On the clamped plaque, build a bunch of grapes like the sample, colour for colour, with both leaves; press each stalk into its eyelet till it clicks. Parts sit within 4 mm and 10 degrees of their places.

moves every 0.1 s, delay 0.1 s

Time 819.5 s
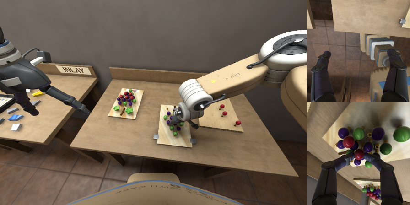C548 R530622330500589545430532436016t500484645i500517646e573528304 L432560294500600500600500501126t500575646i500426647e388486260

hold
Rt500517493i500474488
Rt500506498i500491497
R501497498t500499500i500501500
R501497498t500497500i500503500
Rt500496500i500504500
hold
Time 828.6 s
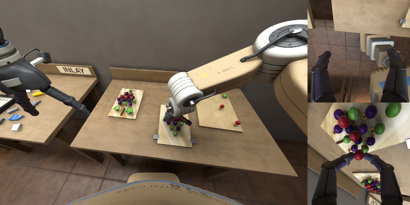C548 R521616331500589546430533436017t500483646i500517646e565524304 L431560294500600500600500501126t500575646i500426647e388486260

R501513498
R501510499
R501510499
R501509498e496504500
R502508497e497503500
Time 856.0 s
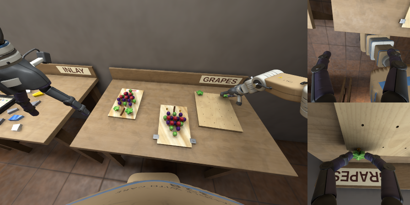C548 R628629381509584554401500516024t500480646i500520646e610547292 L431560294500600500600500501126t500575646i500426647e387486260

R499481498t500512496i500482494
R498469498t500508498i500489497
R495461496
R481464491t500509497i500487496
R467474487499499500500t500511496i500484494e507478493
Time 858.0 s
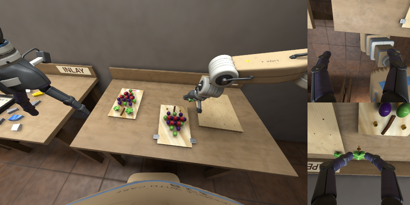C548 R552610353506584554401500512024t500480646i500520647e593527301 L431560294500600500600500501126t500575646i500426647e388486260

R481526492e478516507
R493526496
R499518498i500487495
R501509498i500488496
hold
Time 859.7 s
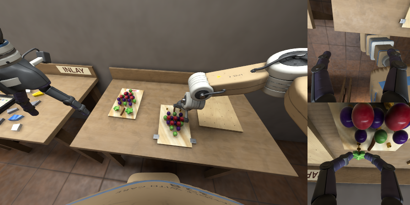C548 R542623350507583555401500513023t500480646i500520646e582535304 L431560294500600500600500501126t500575646i500426647e388486260

R501509498t500513495
R501509498
R500508498
R501508498t500516494i500477491
Rt500520492i500473488
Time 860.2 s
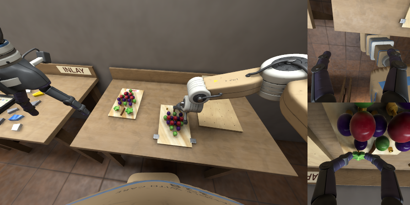C548 R542627350508583555401500514023t500480645i500519646e582539305 L431560295500600500600500501126t500575646i500426647e388486261

R501505498t500522491i500469486
R501499498t500525489i500466483
R501494499t500527487i500463479
R500493499t500528486i500460477
hold
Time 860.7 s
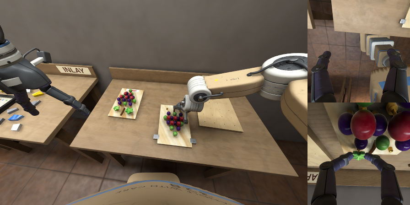C548 R542626349507584554401500513022t500480645i500519646e582538304 L431560295500600500600500501126t500575646i500426647e388486260

hold
hold
Rt500521491i500469485
Rt500508497i500489496
Rt500499500i500501500
Rt500497500i500503500
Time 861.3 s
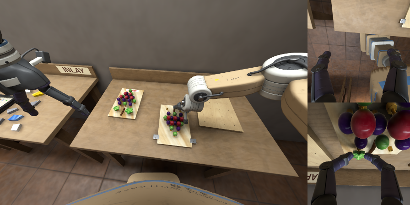C548 R542626349507584554401500513023t500480646i500519646e582538304 L431560294500600500600500501126t500575646i500426647e388486260

Rt500497500i500504500
Ri500504500
Rt500498500i500503500
Rt500498500
hold
hold
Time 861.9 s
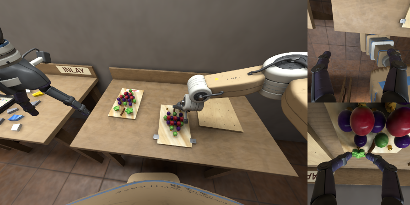C548 R542625350507583555401500513032t500475646i500524646e582538304 L431560294500600500600500501126t500575646i500426647e388486260

hold
R500497499
R500495499
R501487499
R503480501t500499500i500501500
R513476510499500500500
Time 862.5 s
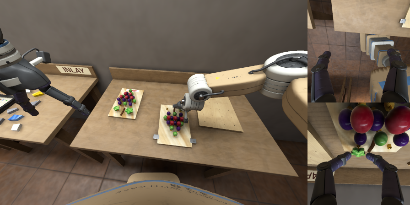C548 R542623350507583555401500513033t500475646i500524646e582536304 L431560294500600500600500501126t500575646i500426647e388486260

R525477520t500498500i500503500e519484495
R535485529498501500500e523490493
R541493534t500497500i500504500e522498494
R542498536499501501500e519502494
R542498535499501501500t500496500i500504500
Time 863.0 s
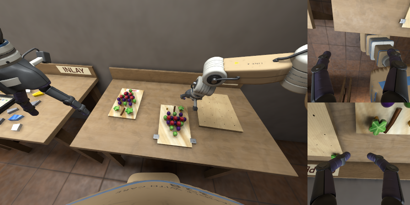C548 R556615362508585552401501514039t500472646i500528646e592530301 L431560294500600500600500501126t500575646i500426647e388486260

R541498534499500500500
R541498535499500500500
R538499532499501500500
R534502528
R523506519500500500500
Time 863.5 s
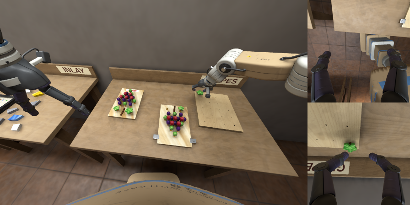C548 R578615381508587549401500516046t500468646i500531646e595533301 L431560294500600500600500501126t500575646i500426647e388486260

R513510511
R506507504
hold
hold
hold
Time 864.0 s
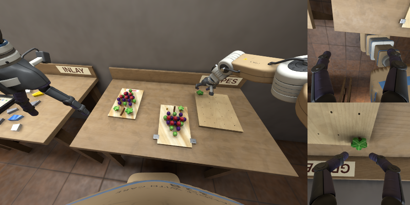C548 R585618388508587549401500515047t500468646i500531646e591538302 L431560294500600500600500501126t500575646i500426647e388486260

hold
hold
R499499498
hold
R499499497
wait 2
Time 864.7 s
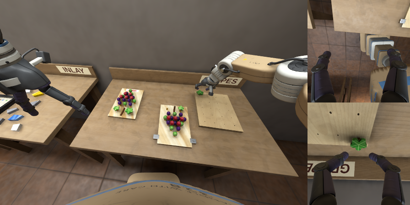C548 R584619388508587549401500516047t500468646i500531646e591538302 L431560294500600500600500501126t500575646i500426647e388486260

hold
R501512499
R501524499
R500522499
R500513499t500504500i500495500
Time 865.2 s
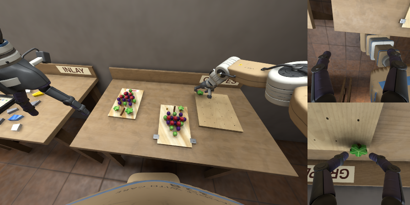C548 R585625388508587549401500516047t500468646i500531646e589542302 L431560294500600500600500501126t500575646i500426647e388486260

R500507497
R499502497t500504500i500495500
Rt500504500i500495500
Rt500504500i500495500
Rt500499500i500499500
R500498498t500505499i500491498
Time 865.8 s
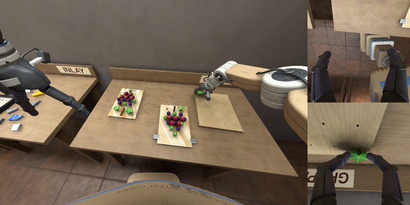C548 R585629388508587549401500516036t500473646i500526647e588545303 L431560294500600500600500501126t500575646i500426647e388486260

R500496498t500513496i500481494
R500494498t500518494i500475490
R500488498
R500481498t500518494i500475490
R500468498
R496460495e504473498
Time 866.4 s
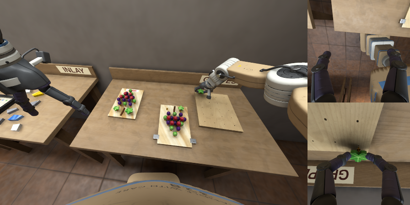C548 R584624388508586550401500516032t500475645i500523646e590542302 L431560294500600500600500501126t500575646i500426647e388486260

R482465488e503473498
R468476480e500479498
R457486475500499500500
R454495473
R452498473499499500500
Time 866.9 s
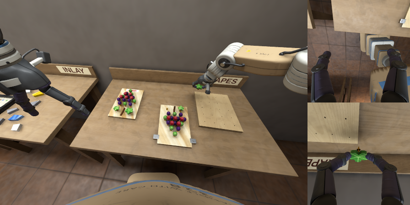C548 R572610381508586550401500515032t500475645i500523646e592530301 L431560294500600500600500501126t500575646i500426647e388486260

R452499473499499500500
R452499473500499500500
R452499472500499500500e474499505
R453499473e470497504
R453499473499499501500e467499504
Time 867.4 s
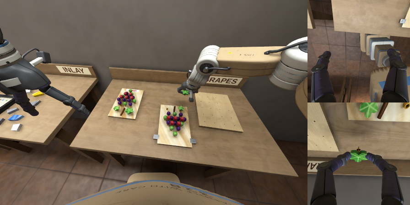C548 R546610367507586550401500513031t500475645i500523646e583529303 L431560294500600500600500501126t500575646i500426647e388486260

R452500473499498500500e463502503
R456504474e463504501
R468515481
R482526489
R493525495
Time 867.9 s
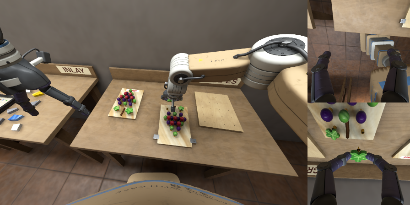C548 R524611355506587550401500511031t500475645i500523646e565530305 L431560294500600500600500501126t500575646i500426647e388486260

R500518498
R501509498
hold
hold
hold
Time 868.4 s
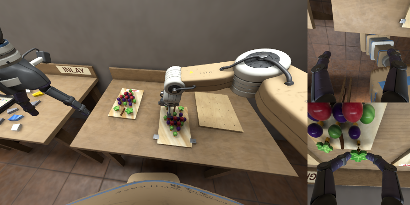C548 R521622353506587549401500511031t500475645i500523646e562536305 L432560294500600500600500501126t500575646i500426647e388486260

hold
hold
R502498500
R503498500
hold
hold
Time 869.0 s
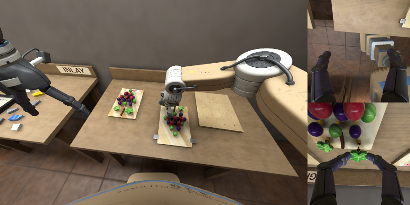C548 R522621353506587549401500511031t500475645i500523646e563536305 L431560294500600500600500501126t500575646i500426647e388486260

hold
R501502499500499501500t500525490i500465484
R501506500500498501500t500528488i500461480
R501508500t500529487i500460479
R501509499
R501509498t500528488
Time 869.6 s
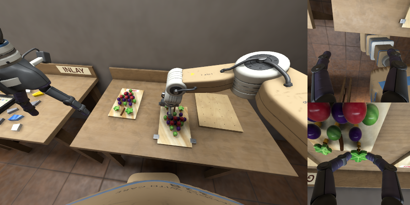C548 R521625354504587549400500510031t500476645i500523646e564538305 L431560294500600500600500501126t500575646i500426647e388486260

R501509498
R501507498
R501508498
R501508498
R501506498
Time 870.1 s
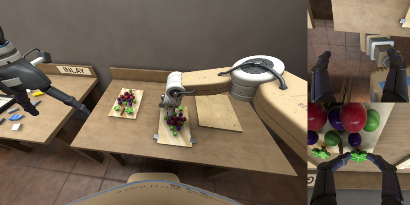C548 R521627354504586550400499510031t500476645i500523646e563540306 L432560295500600500600500501126t500575646i500426647e388486261

R501500499
R501495499
R501494499
hold
hold
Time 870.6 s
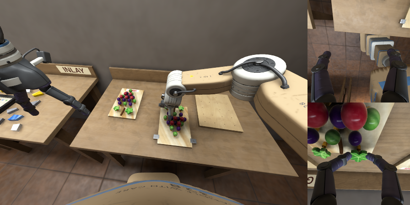C548 R521626353504587549400500510031t500476645i500523646e563539305 L431560294500600500600500501126t500575646i500426647e388486260

hold
Rt500521492i500468486
Rt500507498i500488497
R500496499t500499500i500501500
Rt500497500i500503500
Rt500497500i500504500
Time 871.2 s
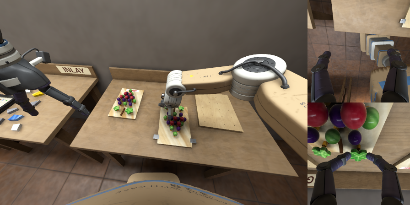C548 R521626354504587549400500510034t500474645i500525647e563539305 L431560294500600500600500501126t500575646i500426647e388486260

Ri500503500
hold
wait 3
Ri500501500
R501497499t500499500
R501494499i500501500
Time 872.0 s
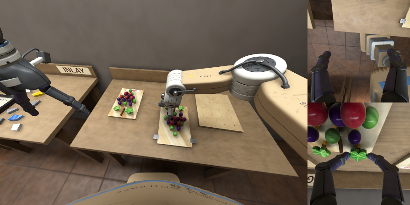C548 R521626354504587549400500510040t500472645i500528647e563539305 L431560294500600500600500501126t500575646i500426647e388486260

R501487499i500501500
R501478498t500499501e500483499
R502464498
R505453497t500499500i500501500
R514451492t500499500e514460494
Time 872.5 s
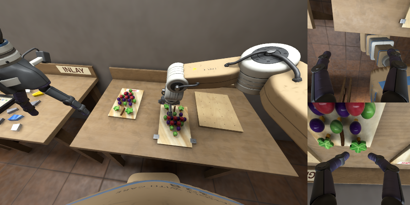C548 R521616353504587550400499509042t500470646i500529647e564532305 L431560294500600500600500501126t500575646i500426647e388486260

R525454486t500497500i500503500e522453490
R537468479e533463489
R546481475t500497500i500504500e540471487
R550491472e544479485
R551496471t500497500i500504500e547488484
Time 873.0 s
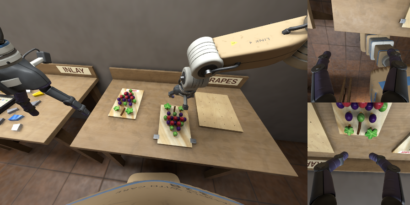C548 R536597346504586550400499509048t500467646i500532647e579512300 L432560294500600500600500501126t500575646i500426647e388486260

R550498472t500497500
R551498473t500496500i500503500
R547498474
R541498476t500498500i500502500
R532498481
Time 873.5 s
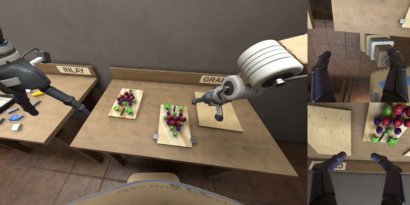C548 R562595332504587550400499509057t500463646i500536647e605509289 L431560294500600500600500501126t500575646i500426647e388486260

R523498487
R512499493
hold
hold
hold
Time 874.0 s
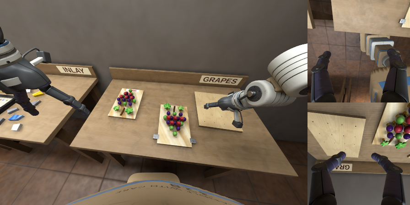C548 R572595326504587550400499509059t500462646i500537647e615511282 L431560295500600500600500501126t500575646i500426647e387486261

hold
hold
R499498498
hold
hold
hold
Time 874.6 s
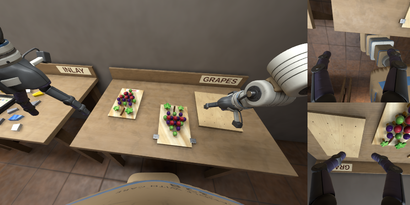C548 R572595326504587549400500509059t500462646i500537647e615511282 L431560295500600500600500501126t500575646i500426647e388486261

hold
hold
hold
hold
hold
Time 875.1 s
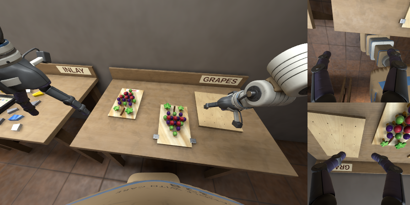C548 R572595326504587549400500510059t500462646i500537647e615511282 L431560295500600500600500501126t500575646i500426647e388486261

hold
hold
hold
hold
hold
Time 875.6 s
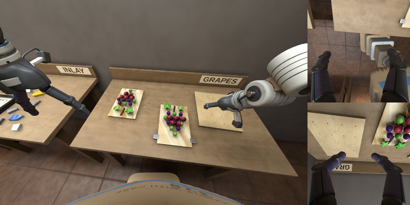C548 R572595326504587549400500510059t500462646i500537647e615511282 L431560295500600500600500501126t500575646i500426647e388486261

done
